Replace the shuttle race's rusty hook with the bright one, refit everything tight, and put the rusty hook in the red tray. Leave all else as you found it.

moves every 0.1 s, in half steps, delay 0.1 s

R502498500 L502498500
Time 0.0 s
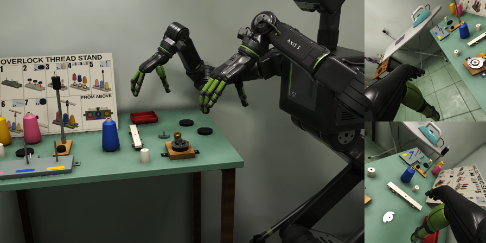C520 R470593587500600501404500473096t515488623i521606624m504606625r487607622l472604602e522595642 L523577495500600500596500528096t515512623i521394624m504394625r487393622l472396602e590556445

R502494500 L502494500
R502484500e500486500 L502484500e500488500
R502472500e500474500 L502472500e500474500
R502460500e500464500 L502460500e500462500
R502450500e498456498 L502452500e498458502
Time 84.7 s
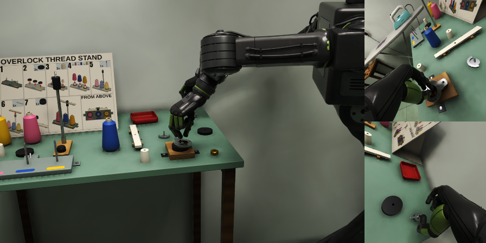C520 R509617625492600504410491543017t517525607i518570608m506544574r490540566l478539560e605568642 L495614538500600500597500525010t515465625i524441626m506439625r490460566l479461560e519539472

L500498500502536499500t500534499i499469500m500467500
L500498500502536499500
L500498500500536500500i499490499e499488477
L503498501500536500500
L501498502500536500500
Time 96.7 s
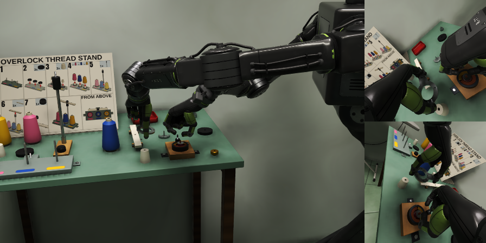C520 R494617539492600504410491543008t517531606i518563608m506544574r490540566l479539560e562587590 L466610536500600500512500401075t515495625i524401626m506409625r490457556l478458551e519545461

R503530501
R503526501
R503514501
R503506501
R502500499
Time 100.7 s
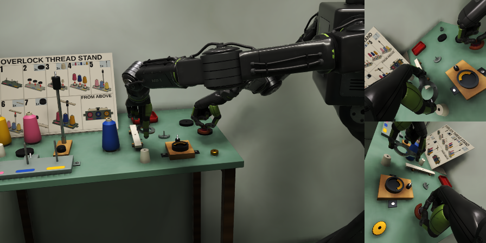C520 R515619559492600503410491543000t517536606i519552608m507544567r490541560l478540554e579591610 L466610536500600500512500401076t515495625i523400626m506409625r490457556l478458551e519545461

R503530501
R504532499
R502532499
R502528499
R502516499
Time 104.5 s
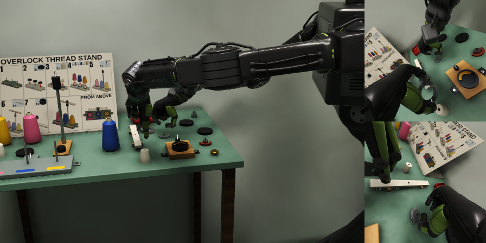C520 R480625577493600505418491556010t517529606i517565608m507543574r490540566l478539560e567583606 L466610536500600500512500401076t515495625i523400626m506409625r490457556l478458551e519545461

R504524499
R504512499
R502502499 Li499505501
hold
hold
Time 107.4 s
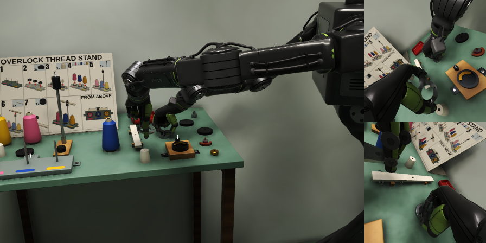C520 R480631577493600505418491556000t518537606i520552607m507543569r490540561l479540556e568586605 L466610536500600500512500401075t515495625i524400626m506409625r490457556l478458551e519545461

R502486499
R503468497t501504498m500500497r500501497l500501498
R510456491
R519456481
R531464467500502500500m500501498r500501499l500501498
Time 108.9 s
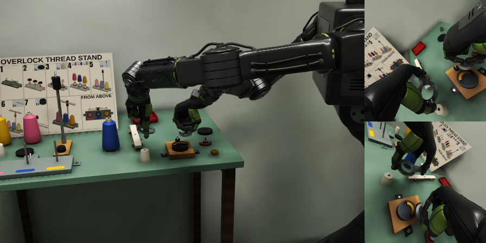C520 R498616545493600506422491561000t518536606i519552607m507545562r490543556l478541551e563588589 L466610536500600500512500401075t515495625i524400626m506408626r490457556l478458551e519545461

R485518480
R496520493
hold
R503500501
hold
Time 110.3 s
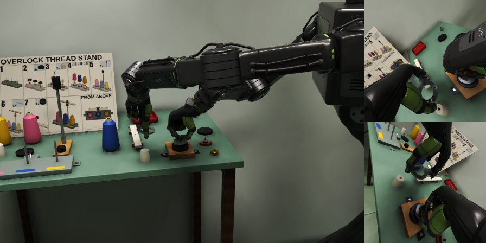C520 R494620540493600505418491557000t518536606i519552607m507545562r490543556l478541551e561588584 L466610536500600500512500401075t515495625i524400626m506408626r490457556l478458551e519545461

R502498499498466501500
R500496500498468501500
R500496500501470502500e503490535
R502496499501480502500
hold
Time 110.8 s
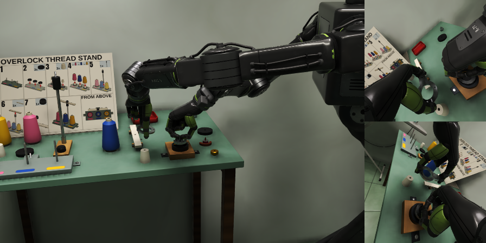C520 R494620539491600503405491531000t518536606i519552607m507545562r490543556l478541551e563587593 L466610536500600500512500401075t515495625i524400626m506408626r490457556l478458551e519545461

hold
hold
R501500497511500503500
R501502496520500504500 Lt499487500i498505501
R501502496516500503500
R501504497t499504498
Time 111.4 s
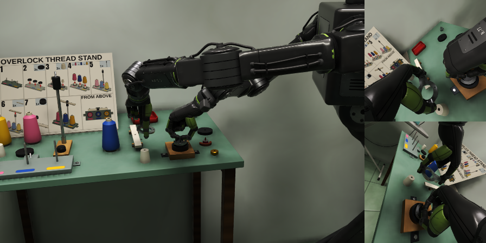C520 R494621539490599510405487529000t518536606i519552607m507545562r490543556l478541551e562586592 L466610536500600500512500401075t515495625i524400626m506408626r490457556l478458551e519545461

R504502499502500499500
R504500499
R502500499
hold
R502502499496500501500 Lt501487500
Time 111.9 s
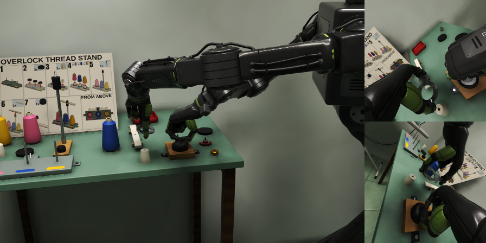C520 R494622539490599513405486528000t517537606i519552607m507545562r490543556l478541551e561586591 L466610536500600500512500401075t514495625i524400626m506408626r490457556l478458551e519545461

R503502501494500500500
R501502504489500497500
R501502504487500498500
R501504504489500499500
R503504503494500500500
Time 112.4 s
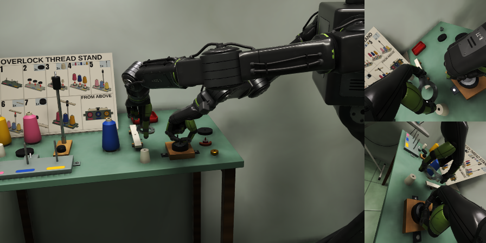C520 R494623539491599506405489530000t517537606i519552607m507545562r490543556l478541551e563588593 L466610536500600500512500401075t514495625i524400626m506408626r490457556l478458551e519545461

hold
hold
R500498500
hold
Rt501503499
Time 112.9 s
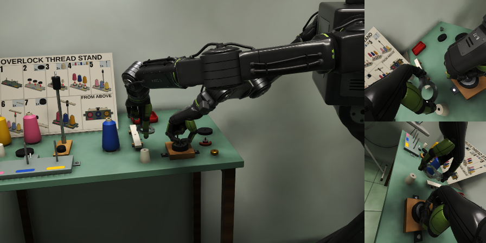C520 R494624539491600503405490530000t517537606i519552607m507545562r490543556l478541551e564588594 L466610536500600500512500401075t514495625i524400626m506408626r490457556l478458551e519545461

Rt500501500i500499500
Rt500499500i500501500
Rt500497500i500503500
Rt500495500i500505500
Rt499489500i498513500m500499505r500498504l500499504 Lt502486500
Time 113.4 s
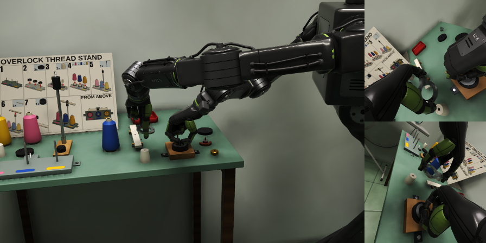C520 R494624539491600503405490530000t517535606i519554608m507545562r490543556l478541551e564588594 L466610536500600500512500401075t514495625i524400626m506408626r490457556l478458551e519545461

Rt500494501m500498507r500499504l500499503
Rt501498500i499507500m500499508r500498507l501498505
Rt501501500m500500506r500500504l501500503
Rm499500505r500501503l500500503
R503496501t500499500i500501500r500500502l500500503
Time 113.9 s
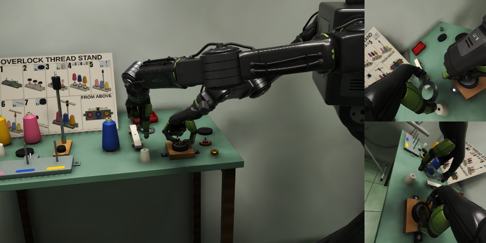C520 R494624539491600503405490530012t518528607i517566608m507544571r490541562l478540556e564588594 L466610536500600500512500401075t516494625i524400626m506408626r490457556l478458551e519545461

R503490501r500500502l500500502
R503484501t500498500i500502500 Lt499487500
R502474499r500499501l501500501
R502470499
R502478499r500499501
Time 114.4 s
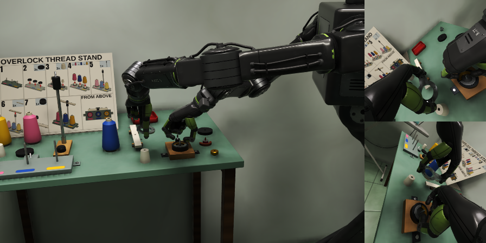C520 R494621539491600503405490530014t518526606i518568608m506543574r490541565l478540559e563587594 L466610536500600500512500401075t515495625i524400626m506408626r490457556l478458551e519545461

hold
Rl500499500
hold
R505498503t499497500i499503500
R517498513
R532498527e518500534
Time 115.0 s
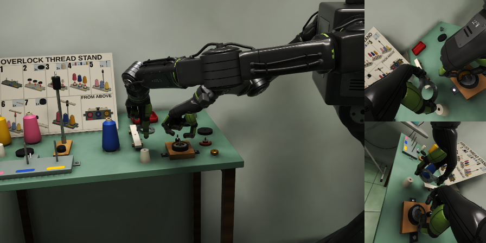C520 R494618539491600503405490530016t517525606i517569608m506543574r490540566l478539559e563587594 L466610536500600500512500401075t515495625i524400626m506408626r490457556l478458551e519545461

R550496543
R562494555499500498500
R568496560 L504498501
R565498557
R555504547500500500500
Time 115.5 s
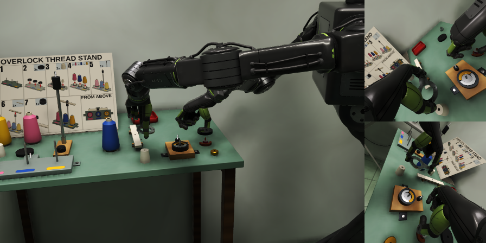C520 R507618551491600503405491530019t517523606i517571608m506543574r490540566l478539559e572588607 L466610536500600500512500401075t515495625i524400626m506408626r490457556l478458551e519545461

R541512535
R523524520e525500523
R511532507e514502512
R503522501
hold
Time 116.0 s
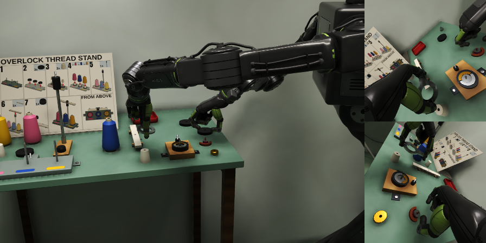C520 R516622559491600503405491530019t517523606i517571608m506543574r490540566l478539559e582589616 L466610536500600500512500401075t515495625i524400626m506408626r490457556l478458551e519545461

hold
hold
R501516497
R499534496
R499534498
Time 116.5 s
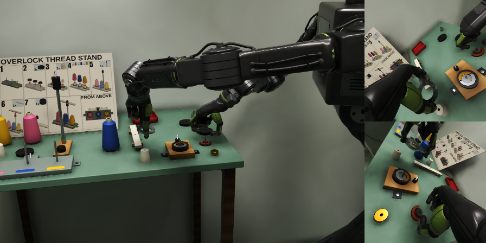C520 R516626559492600503405491530019t517523606i517571608m506543574r490540566l478539559e582589616 L466610536500600500512500401075t515495625i524400626m506408626r490457556l478458551e519545461

R500524500
R502512499
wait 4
R501498497
Rt500499500
hold
hold
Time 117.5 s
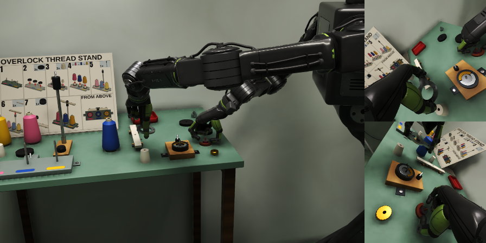C520 R516631559492600503405491530020t517522606i517571608m506543574r490540566l478539559e584591615 L466610536500600500512500401075t515495625i524400626m506408626r490457556l478458551e519545461

Rt501505500i501495500
hold
Ri501495500
Rt500502500i501495500
Ri501495500
Rt500502500i500494500
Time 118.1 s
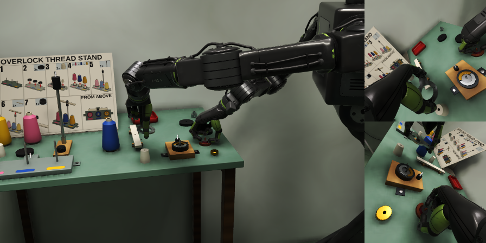C520 R516631559492600503405491530011t518528606i518564608m506543574r490540566l478539559e584591615 L466610536500600500512500401075t515495625i524400626m506408626r490457556l478458551e519545461

Rt500503500i500495500
Rt500504500i500494500
Rt500500499i500498499
Rt500502498i500496497m500500498r500500498l501501499
Rt500503498i501496497m501500497r500500497l501500497
Rt501504499i501495498m501500497r500500497l501500497
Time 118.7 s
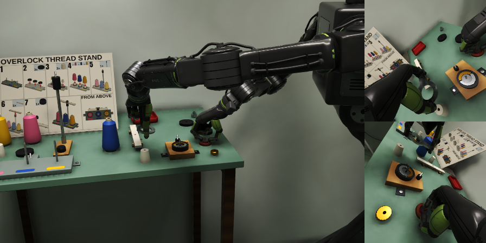C520 R516631559492600503405491530007t517529606i518560608m506543573r490540565l479539559e584591615 L466610536500600500512500401075t515495625i524400626m506408626r490457556l478458551e519545461

Rm500500497r500500497l501500497
R500500500m500500497r500500497
Rt500503498m500500497r500500497l500500498
R502490499
R502472499m500500497r500501498l500501498
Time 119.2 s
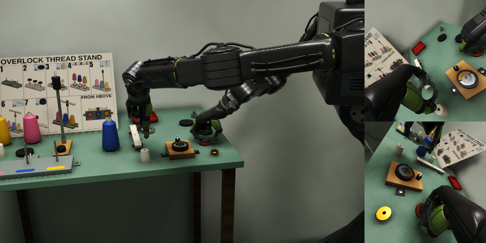C520 R516631559492600503405491530006t518531607i518561609m507543568r490540561l479539555e584591615 L466610536500600500512500401075t515495625i524400626m506408626r490457556l478458551e519545461

R501456497
R499450496
R496452493t499502498m500501499r500501499l500501499e476484497
R490456489e470484493
R479460480
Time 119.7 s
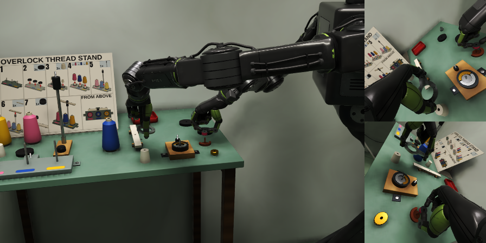C520 R515621558491600503405491530006t518531607i518561609m507544565r490541559l479540553e580589615 L466610536500600500512500401075t515495625i524400626m506408626r490457556l478458551e519545461

R465466465i501494497r499501499
R450474451
R436484441
R434490440
R445494449
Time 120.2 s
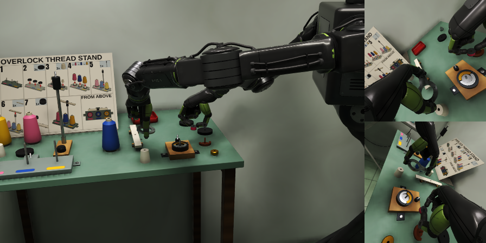C520 R504613548492600503405491530006t518531607i518561609m507544565r490542557l478541552e568586604 L466610536500600500512500401075t515495625i524400626m506408626r490457556l478458551e519545461

R463504464
R479516480
R491518490
hold
hold
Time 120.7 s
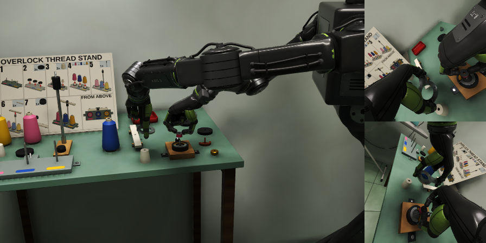C520 R494616539492600503405491530006t518531607i518561609m507544565r489542557l478541552e562586593 L466610536500600500512500401075t515495625i524400626m506408626r490457556l478458551e519545461

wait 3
R503498501
hold
hold
R505500503492500496500e501496510
R508504504490500495500
R505504503492500496500
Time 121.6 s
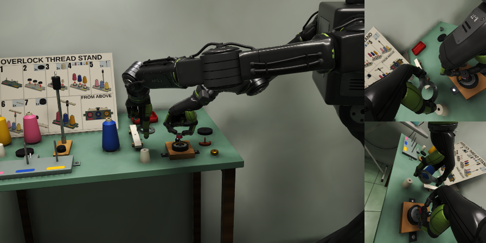C520 R494617539493600501405493530006t518531607i518561609m507544565r489542557l478541552e562586594 L466610536500600500512500401075t515495625i524400626m506408626r490457556l478458551e519545461

R504506499
R502506499
R502506499
R502506499
R503504501
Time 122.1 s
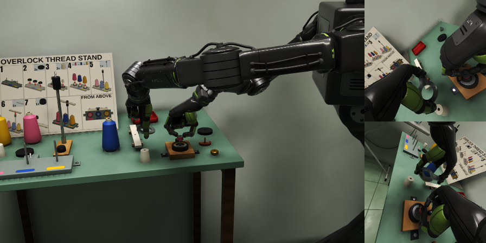C520 R495618539494600498405495530006t518531607i518561609m507544565r489542557l478541552e563586595 L466610536500600500512500401075t515495625i524400626m506408626r490457556l478458551e519545461

R503502501
hold
hold
hold
R502504499
R502512499
